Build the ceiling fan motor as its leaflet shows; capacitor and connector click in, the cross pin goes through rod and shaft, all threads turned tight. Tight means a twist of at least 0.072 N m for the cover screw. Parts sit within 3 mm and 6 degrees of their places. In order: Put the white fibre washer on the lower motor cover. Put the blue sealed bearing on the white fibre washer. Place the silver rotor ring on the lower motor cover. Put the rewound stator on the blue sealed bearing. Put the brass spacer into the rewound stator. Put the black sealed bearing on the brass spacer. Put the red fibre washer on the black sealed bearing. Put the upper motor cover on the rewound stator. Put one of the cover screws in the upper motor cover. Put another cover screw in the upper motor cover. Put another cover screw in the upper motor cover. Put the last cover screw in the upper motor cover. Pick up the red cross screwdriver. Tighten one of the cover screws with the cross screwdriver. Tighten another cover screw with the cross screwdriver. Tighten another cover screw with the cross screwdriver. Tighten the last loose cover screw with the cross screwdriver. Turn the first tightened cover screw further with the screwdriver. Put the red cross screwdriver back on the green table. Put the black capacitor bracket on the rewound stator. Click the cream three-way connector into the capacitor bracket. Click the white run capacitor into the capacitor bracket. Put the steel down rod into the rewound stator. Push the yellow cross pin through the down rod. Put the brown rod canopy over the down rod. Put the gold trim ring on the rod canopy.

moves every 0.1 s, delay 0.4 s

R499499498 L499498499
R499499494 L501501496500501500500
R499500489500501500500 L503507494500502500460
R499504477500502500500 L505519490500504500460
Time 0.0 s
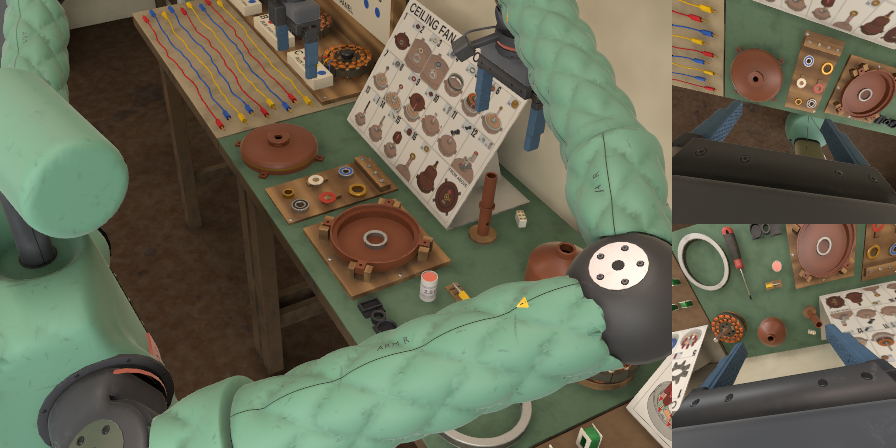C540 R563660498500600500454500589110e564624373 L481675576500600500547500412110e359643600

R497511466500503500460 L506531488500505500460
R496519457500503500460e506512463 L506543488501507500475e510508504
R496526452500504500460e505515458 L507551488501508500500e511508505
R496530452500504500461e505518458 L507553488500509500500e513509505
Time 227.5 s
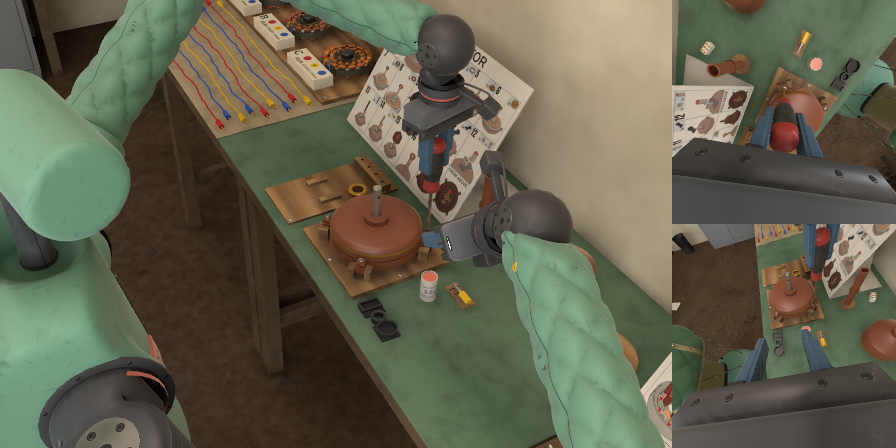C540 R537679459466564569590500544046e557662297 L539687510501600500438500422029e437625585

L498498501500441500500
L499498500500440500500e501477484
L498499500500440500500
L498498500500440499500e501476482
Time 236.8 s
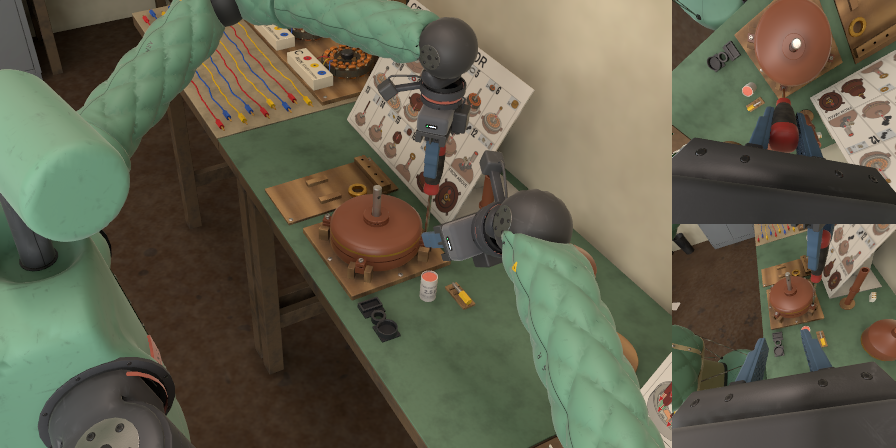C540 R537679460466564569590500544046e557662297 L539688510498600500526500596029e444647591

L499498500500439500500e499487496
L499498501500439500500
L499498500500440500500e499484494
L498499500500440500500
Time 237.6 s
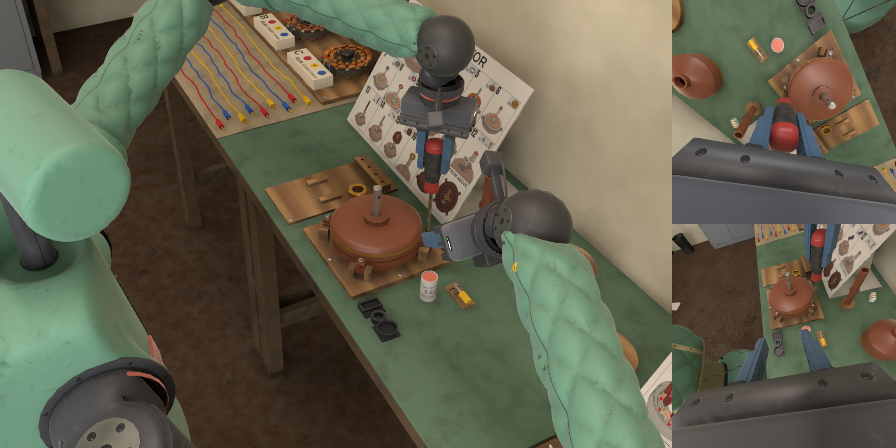C540 R537679459466564569590500544046e557662297 L539687510500600499402501520029e439634588

L499498500500440500500e500481490
L499498501500440500500
L498498501500440499500e499480488
L498499501500439500500
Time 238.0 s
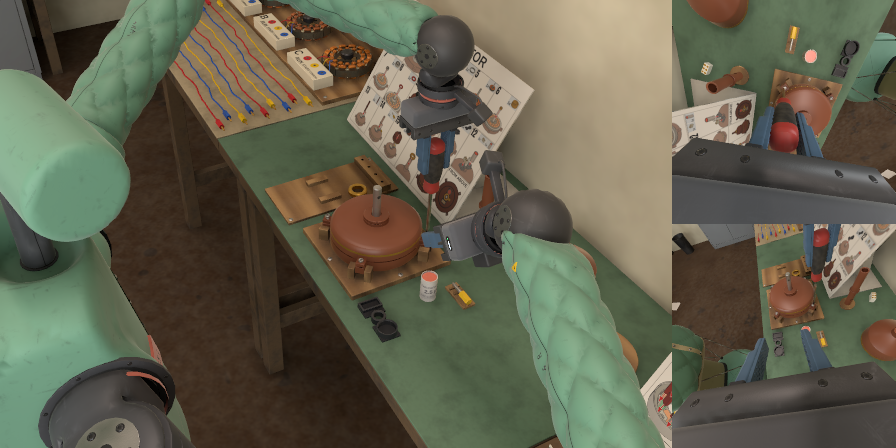C540 R537679459466564569590500544046e557662297 L539687510501600500421501438029e437626585

L499498501500440500500e501478486
L499499501500440500500
L499498500501439499500e501476484
L498499501500439499500e501477482
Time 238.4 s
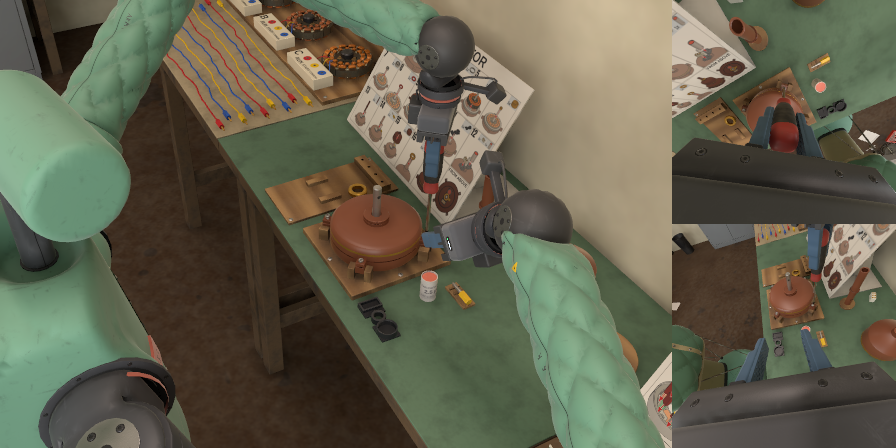C540 R537679459466564569590500544046e557662297 L539687510501600500494500400029e435617581

L498498501500439500500
L498500501500450500500e503483484
L499504500500473500500
L499507500
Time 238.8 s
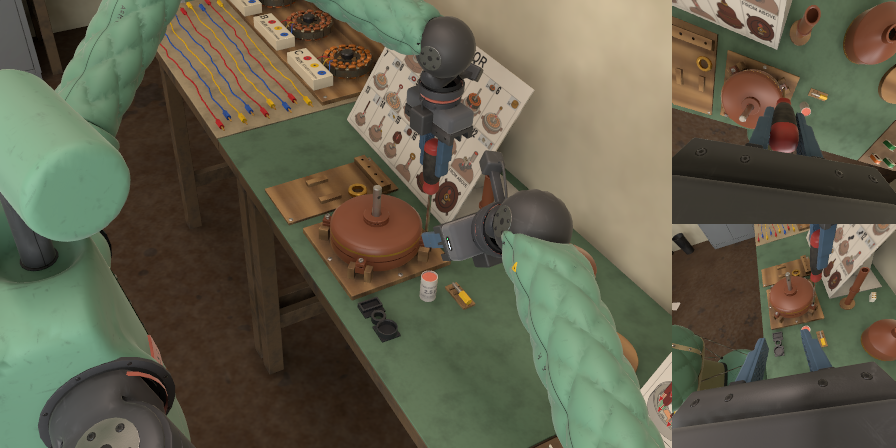C540 R537679459466564569590500544046e557662297 L539687510501600501572500430029e433606575

hold
hold
L499505501500524499500e508515509
L499505500500549499500e509526516
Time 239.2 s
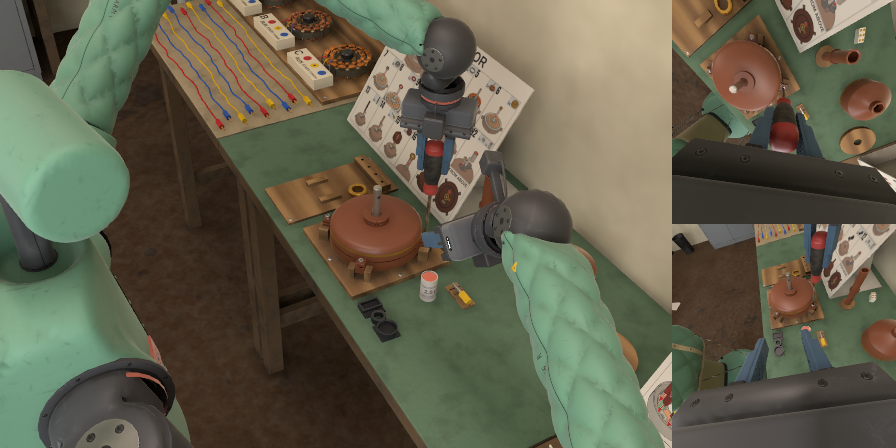C540 R537679459466564569590500544046e557662297 L539688510500600501595501469029e432601570

L499505501499561500500e510532520
L499505501499562500500e510532519
L499505501499562499500e509531518
L498505500500563499500e509530516
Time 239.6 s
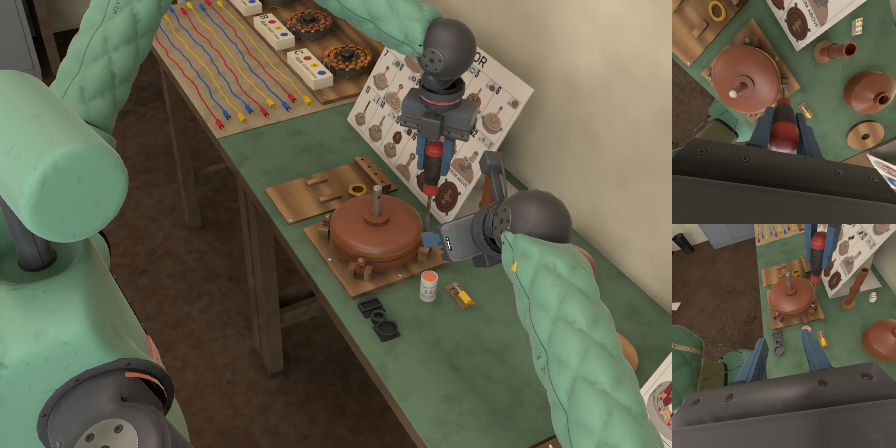C540 R537679459466564569590500544046e557662298 L539688510500600501581501441029e433605573

L499505500500563499500e510530514
L499505501500563499500e510529513
L499505501500563500500e510529512
L499505501500562499500e509527511
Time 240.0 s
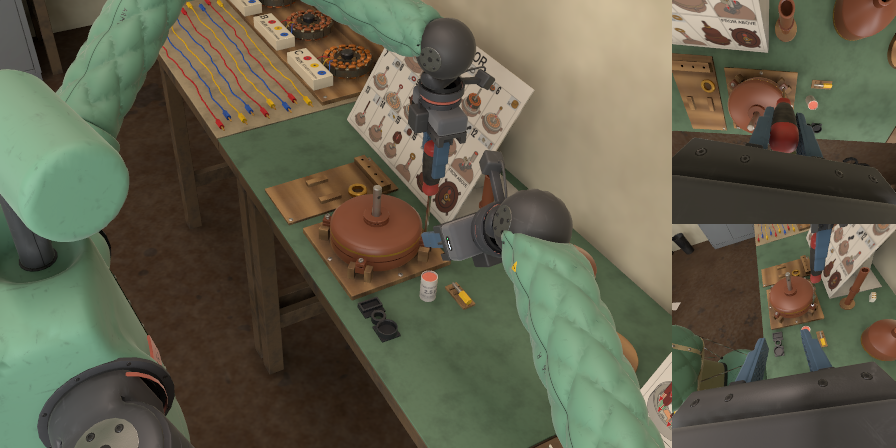C540 R537679459466564569590500544046e557662297 L539688510500600500508500400029e435615580

L499505501500561499500e509527510
L499505501500559499500e508525509
L499505501500559499500e508524508
L499505501500559499500e508524508
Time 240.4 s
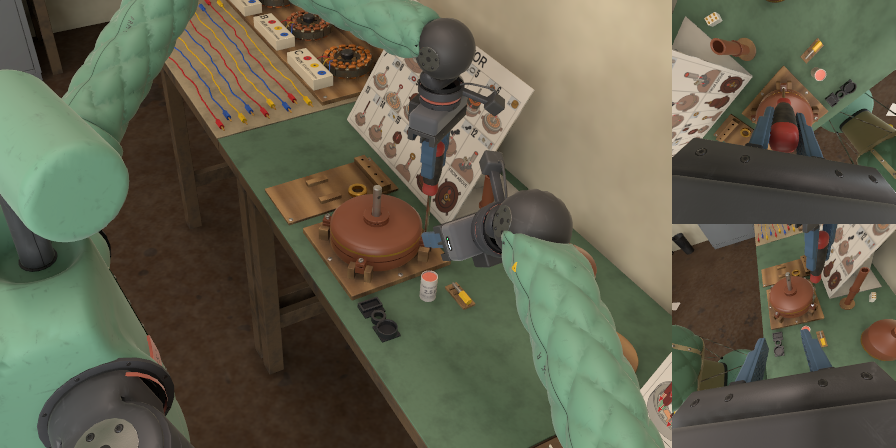C540 R537679459466564569590500544046e557662297 L539688509500600500428500430029e437625584

L499505502500559499500e507524508
L499505502499560499500e507524507
L499505502499561499500e507524506
L499506501500560499500e508522505
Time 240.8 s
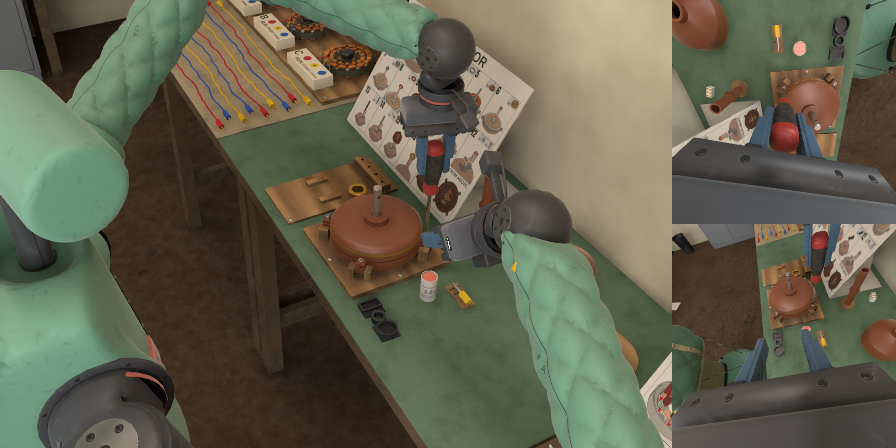C540 R537679459466564569590500544046e557662297 L539688510499600500400499504029e439632587

L499506501500560498500e508523505
L500506501500559499500e508522505
L500506501499552499500e507520504
L500506501499537499500
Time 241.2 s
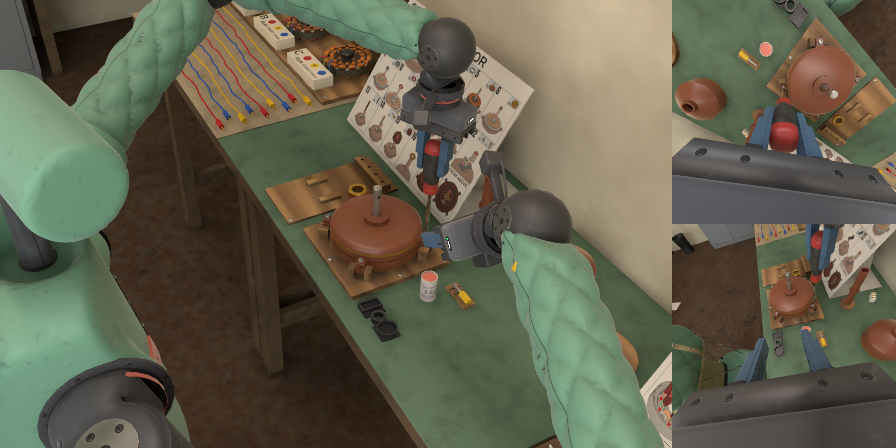C540 R537679459466564569590500544046e557662297 L539688510499600499437500577029e441639589

L499506501499527498500
L499506501499522498500
L499499500500495500500e503500499
hold
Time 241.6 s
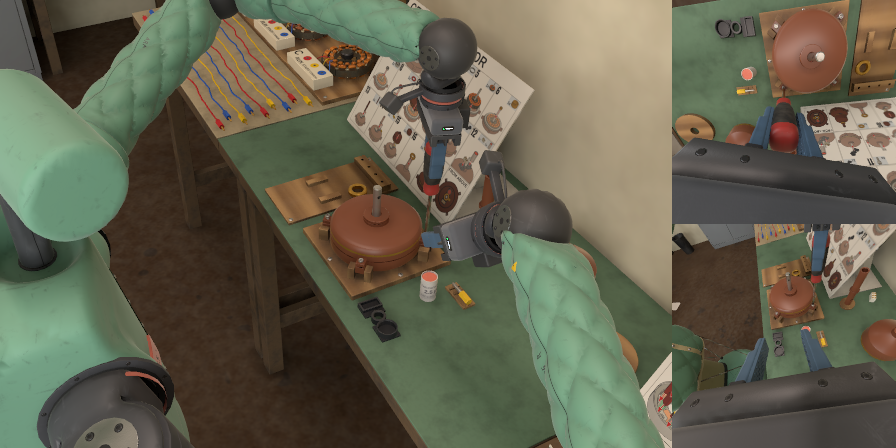C540 R537679459466564569590500544046e557662297 L539688510498600500499500600029e443644590

hold
hold
hold
L498494501
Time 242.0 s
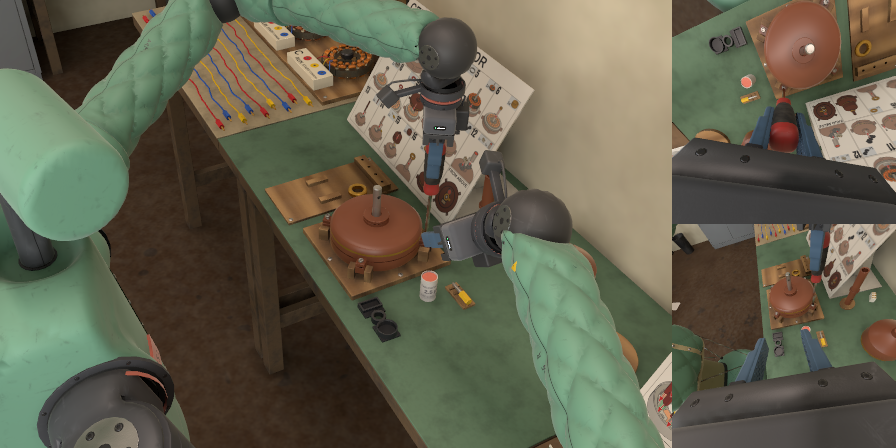C540 R537679460466564569590500544046e557662297 L539688510498600500502500600029e443644590

L499490501500499500500
L499484500500494500500
L497483499500488500500
L491482496500478499500e497489497
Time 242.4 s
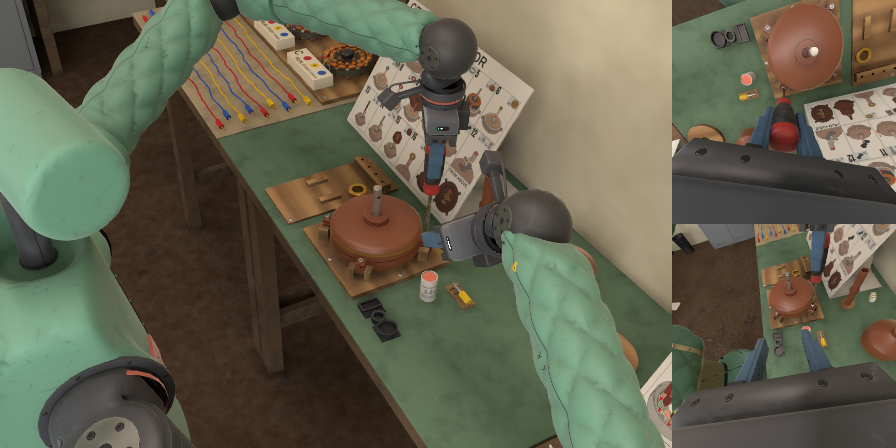C540 R537679459466564569590500544046e557661297 L539688510498600500502500600029e443644590

L485484493500468499500e493485497
L479486489500458500500e490483498
L475490487499451500500e487483499
L474493489499447500500e485483499
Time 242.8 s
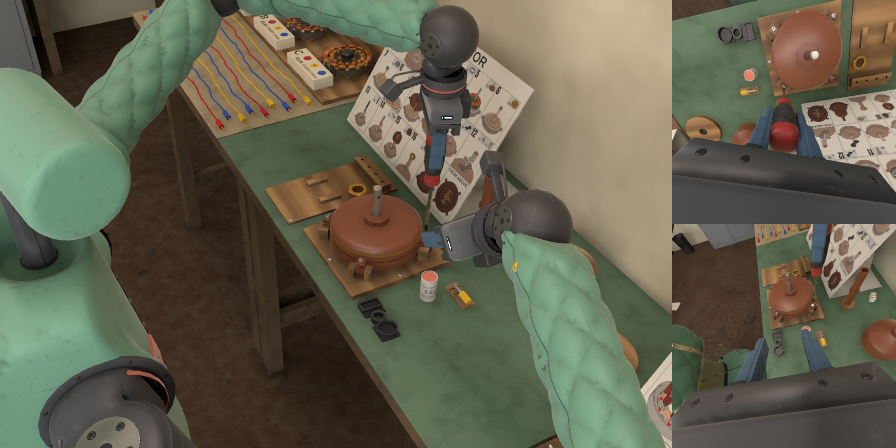C540 R537679459466564569590500544046e557662297 L538682509498600500485500599029e442640590

L476494492500444500500e483483499
L478495495500443500500e483482498
L479496497500442500500e482482498
L478496499500441500500e480481498
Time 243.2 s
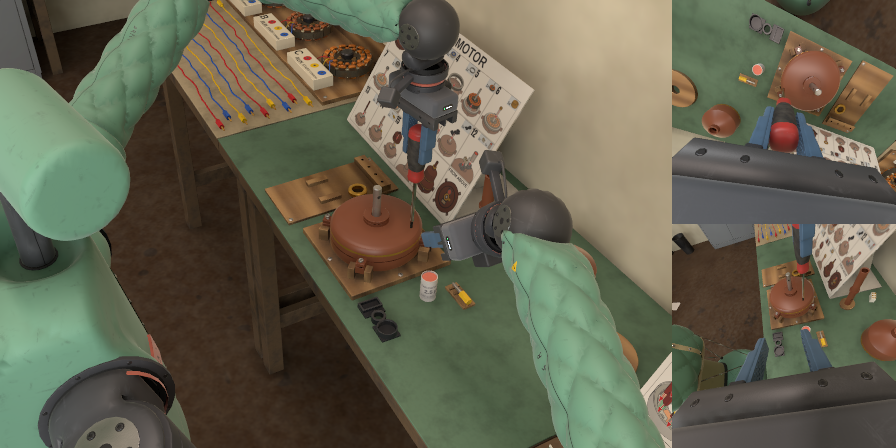C540 R537679459466564569590500544046e557662297 L529678505500600498427501569029e435632589

L478497500500441500500e479482498
L480497501500441499500e479482497
L480498503500440499500e479482496
L481498505499441500500e479483495
